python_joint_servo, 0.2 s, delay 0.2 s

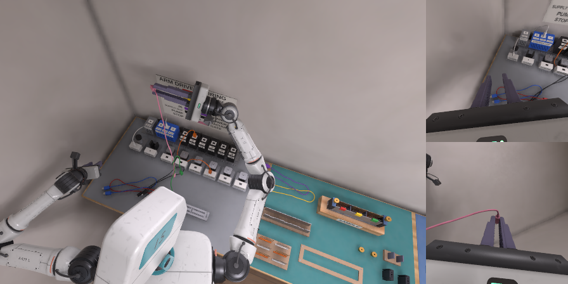R joints 92 24 -46 72 -49 44 -100, 563 31 670, 19 96 21, 43 -27 86, 11. L joints 126 85 -108 133 -109 79 57, 462 367 274, 63 9 -77, 15 -99 0, 30. Torso joints 389. Base. Camera 4 -145 1274, 51 -2 -86, 1 -100 3
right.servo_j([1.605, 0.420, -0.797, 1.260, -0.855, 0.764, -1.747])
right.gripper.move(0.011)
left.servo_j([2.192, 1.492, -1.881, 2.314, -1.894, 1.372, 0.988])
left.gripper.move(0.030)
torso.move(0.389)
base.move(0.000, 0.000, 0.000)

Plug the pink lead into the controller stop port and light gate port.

right.gripper.move(0.000)
left.servo_j([2.100, 1.337, -1.866, 2.416, -1.882, 1.301, 1.061])
base.move(0.000, 0.000, -0.001)
